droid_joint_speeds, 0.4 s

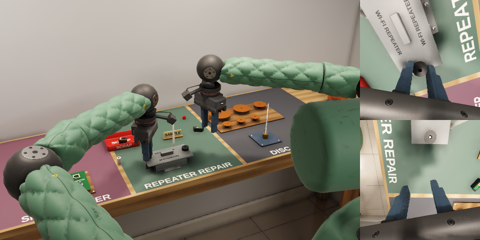R joints 101 59 -94 103 -84 94 136, 773 -381 897, 0 0 -100, 100 -5 0, 38. L joints 98 6 -99 73 -81 84 103, 856 -178 829, 0 0 -100, -60 80 0, 24. Torso joints 473. Camera -88 461 1560, 68 -56 -47, -64 -76 -2

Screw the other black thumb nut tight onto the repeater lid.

[0.00, 0.00, 0.00, 0.00, 0.00, 0.00, 0.00, 0.66, -0.06, 0.00, 0.09, 0.00, -0.08, 0.07, -2.06, 1.00, 0.000]
